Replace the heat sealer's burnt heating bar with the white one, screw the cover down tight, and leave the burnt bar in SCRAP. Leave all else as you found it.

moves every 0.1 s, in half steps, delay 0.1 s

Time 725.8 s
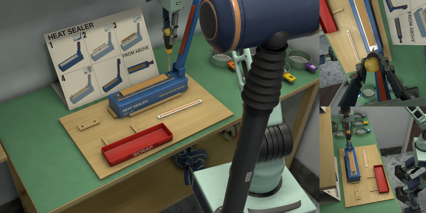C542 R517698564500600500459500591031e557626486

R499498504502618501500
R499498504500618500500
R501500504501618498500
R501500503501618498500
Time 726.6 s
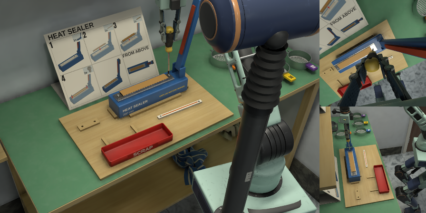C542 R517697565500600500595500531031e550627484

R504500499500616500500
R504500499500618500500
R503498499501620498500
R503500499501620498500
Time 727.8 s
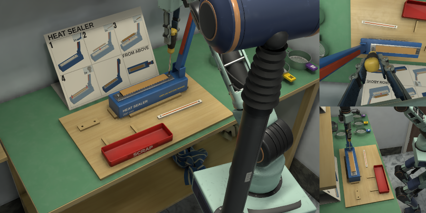C542 R519698565500600500439500421031e538629479

hold
R500506500
hold
R500506500500492500500
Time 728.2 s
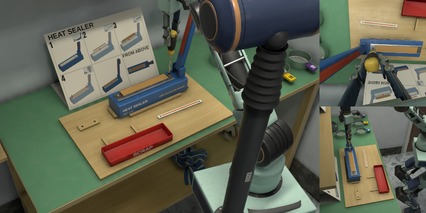C542 R519700565500600500436500423031e538628479

R499506502500458500500
R499506504498420499500
R501506504498396499500
R501506504497384501500
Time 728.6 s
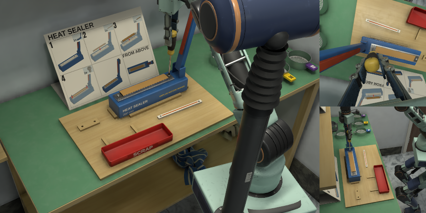C542 R518700565500600501453501412031e539628480

R499506504497380501500
R497506503497378501500
R495506502499378502500
R496506501499380502500
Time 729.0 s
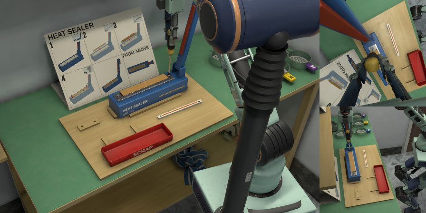C542 R518700565501600500547500412031e543628482

R496506501497380501500
R496506501497380501500
R496506499497380501500
R496506499497378501500
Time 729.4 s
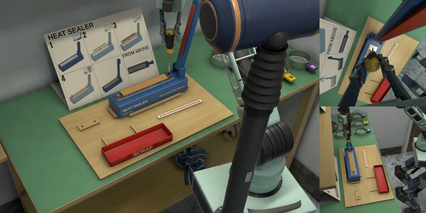C542 R517700566501600501598499481031e547627483

R497508497497380501500
R497508497497380501500
R497508497497378501500
R499508497496380501500
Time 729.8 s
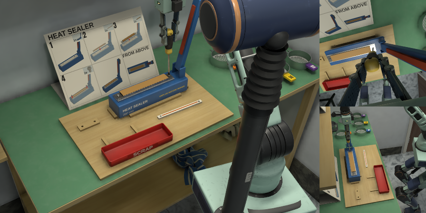C542 R517700565501600501576499565031e551627484

R499508496496378501500
R501508496497380501500
R501508496497380501500
R503508497496380501500
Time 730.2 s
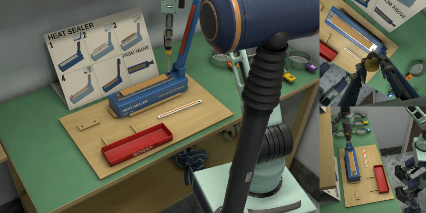C542 R517699564501600501497499600031e555626485

R503508499496386501500
R503506499497400501500
R503496499497440501500
R500486500497484501500
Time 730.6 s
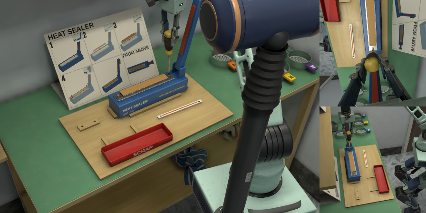C542 R517699564500600501431500572031e559626487

R498484499498538499500
R498492499500580500500
R496498501502604501500
R497498503501612498500
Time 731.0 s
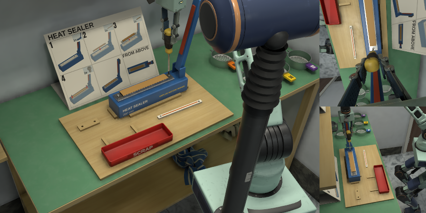C542 R517697564500600500441500581031e558627486

R499500504501618498500
R499502504500618500500
R499498502502618501500
R501498504501620498500
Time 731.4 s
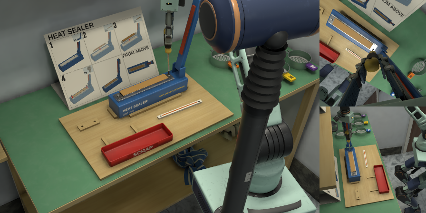C542 R517698565500600500524500597031e554627485

R501500504500618500500
R501500504500618500500
R504500501503616499500
R502500501503618499500
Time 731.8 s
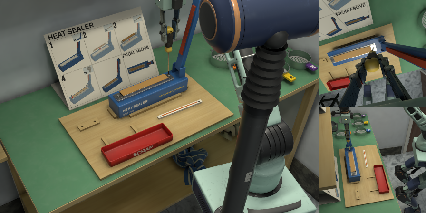C542 R517697565500600500591500542031e551627485

R502500501500620500500
R506498502500620500500
R504500499500618500500
R503500497502618501500
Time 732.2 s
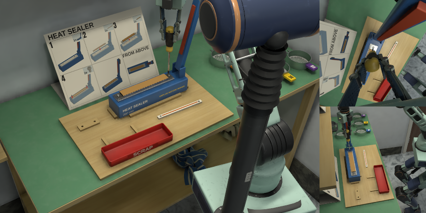C542 R518697566500600500589500455031e547627483

R504500499503618499500
R503498499501618498500
R501500496500618500500
R501500496500616500500
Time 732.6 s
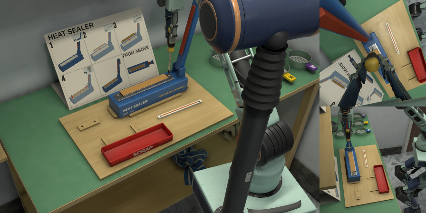C542 R518697565500600500521500402031e544627481

R501498496500610500500
R501502498501596498500
R501512498501558498500
R500520500
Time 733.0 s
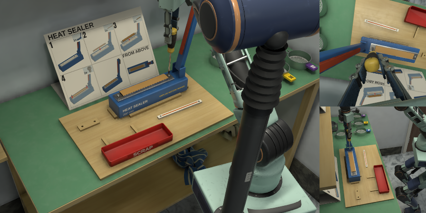C542 R519698565500600500443500418031e540628480

R500514500500504500500
hold
R500506500
R500506500500498500500
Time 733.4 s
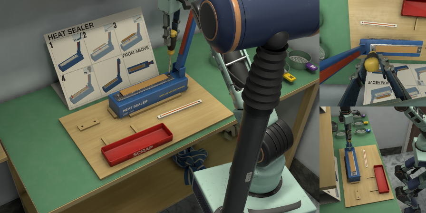C542 R519700565500600500435500424031e539628479

hold
hold
R499506502500458500500
R499506504498414499500
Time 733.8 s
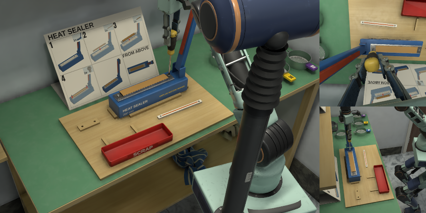C542 R519700564500600500436500423031e539628479

R501506504497392501500
R499506504497384501500
R497506503499380502500
R497506503499378502500
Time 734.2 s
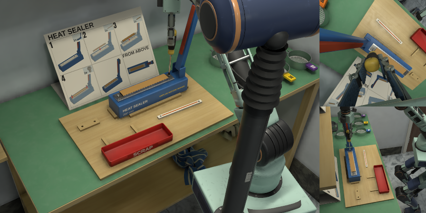C542 R519699565500600500503500400031e543628481

R497506503497378501500
R495506502497380501500
R496506501497378501500
R496506499499380502500
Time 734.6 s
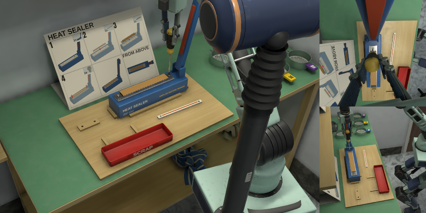C542 R518699566501600500580499440031e546628483

R496506499497380501500
R496508499497378501500
R496508499497380501500e513500507
R497508497497378501500e513498505
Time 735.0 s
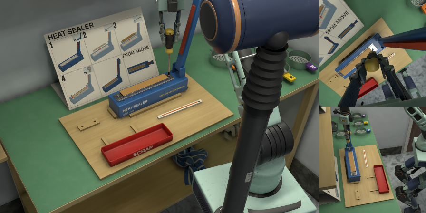C542 R517699565501600501597499525031e550627484

R497508497497380501500
R499508496497378501500
R499508496497380501500
R499508496496380501500
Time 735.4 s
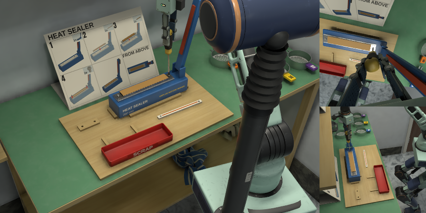C542 R517699565501600501541499591031e553626485

R501508498496378501500
R503508497496380501500
R503508497497386501500
R503506497497402501500
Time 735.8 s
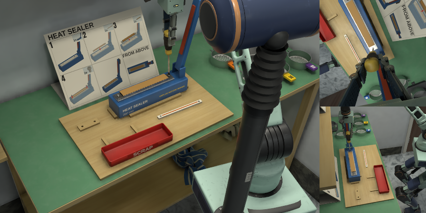C542 R517699564500600501454499589031e558626486

R502496501497440501500
R500486500497484501500
R498484499500536500500
R498492499501580498500
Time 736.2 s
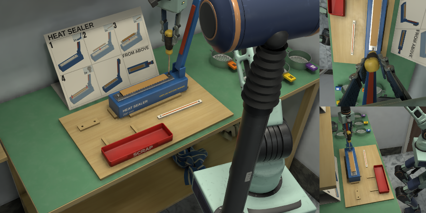C542 R518698564500600500420500561031e560626487

R495498502500604500500
R497500503500614500500
R499500504500616500500
R499500502501618498500
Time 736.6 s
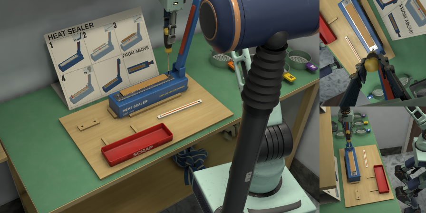C542 R517697564500600500469500595031e556626486

R499500502501618498500
R499498504502616501500
R501498504502618501500
R503500503500618500500
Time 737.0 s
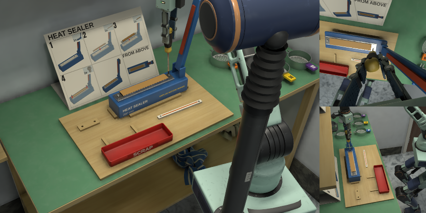C542 R517697565500600500555500584031e552627485

R503500503501620498500
R503500503501618498500
R502500501500616500500
R504500499502618501500
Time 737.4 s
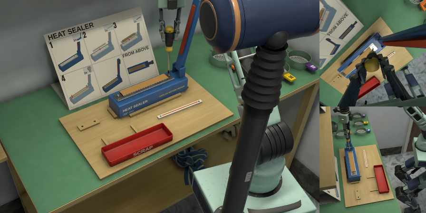C542 R517697566500600500600500499031e549627484

R504500499502618501500
R504498499500618500500
R504500499501618498500
R503500499501618498500
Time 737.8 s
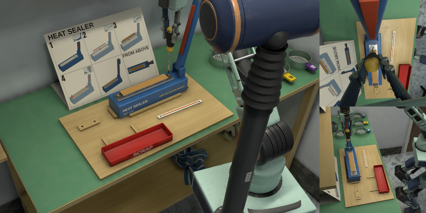C542 R518697566499600500562500421031e546627482

R501500496502618501500
R501500496502616501500
R501498496501610498500
R501500496501596498500
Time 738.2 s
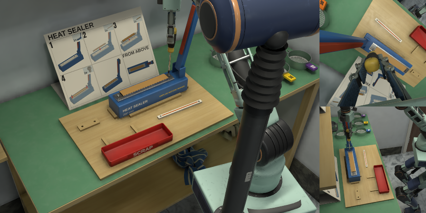C542 R518697565500600500488500401031e542627480

R501512498500558500500
R501520498
R500516500500504500500
hold
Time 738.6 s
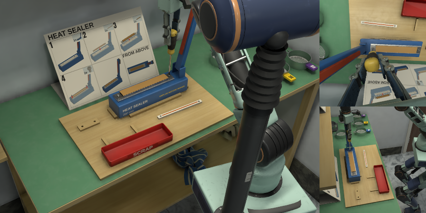C542 R519699564500600500436500423031e540628479

hold
hold
R499506502498456499500
R499506504498414499500
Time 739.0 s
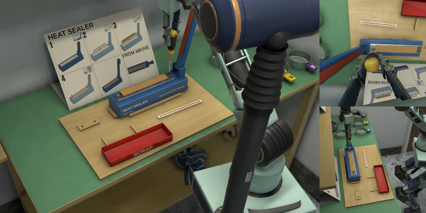C542 R519699564500600500439500421031e539628479

R499506504498392499500
R499506504499384502500
R499506504497380501500
R497506503497380501500
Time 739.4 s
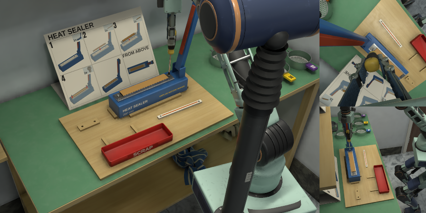C542 R518699565501600500515500401031e543627481

R497506503497380501500
R496506501499380502500
R496506501497378501500
R496508501497378501500
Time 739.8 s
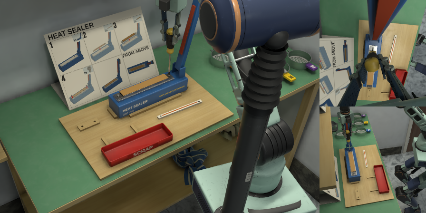C542 R518699565501600501586500449031e546627483

R496508501497380503500
R496508499497380503500
R495508496497378501500
R495508496497380501500
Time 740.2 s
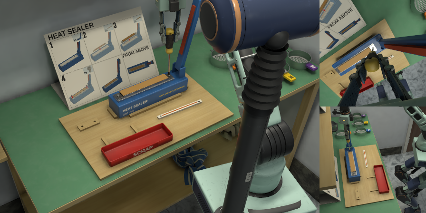C542 R517699565501600501593499536031e550627484

R498508495497380501500
R499508496497378503500
R501508496495378502500
R501508498496380501500
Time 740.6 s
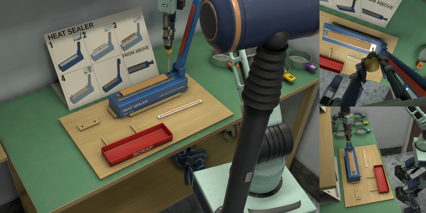C542 R517699565500600501530499595031e554626485

R501508496497378501500
R501508496497380501500
R503508497497388501500
R503506499497402501500
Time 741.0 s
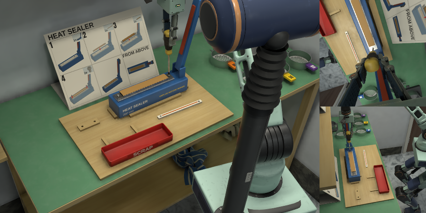C542 R517699564500600501454499589031e559626486

R501496498497440501500
R500486500498484499500
R498484499498538499500
R497492501500580500500
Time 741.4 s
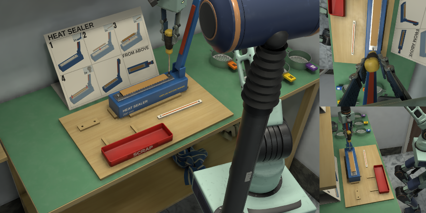C542 R517697564500600500423500563031e561627487

R497500503500604500500
R497500501500614500500
R499498502502618501500
R499498504503618499500
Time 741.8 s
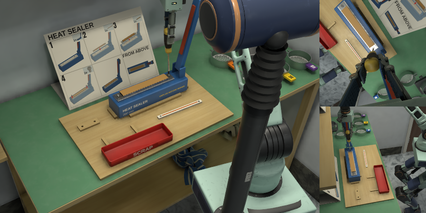C542 R517697564500600500480500598031e557627486

R499500504501616498500
R499502504500618500500
R501500504500620500500
R501498503500618500500
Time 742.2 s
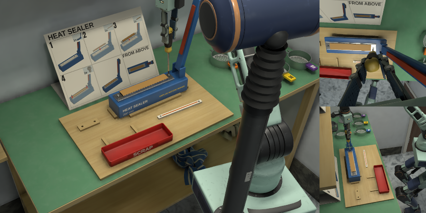C542 R517697565500600500572500570031e553627485

R501500503500618500500
R504500501503618499500
R504498501503618499500
R504498501500618500500
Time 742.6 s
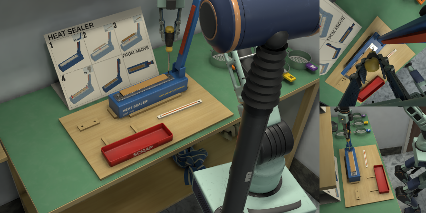C542 R517697566500600500600500498031e550627484

R504500501500618500500
R504500499500618500500
R503500497503620499500
R505500498501618498500
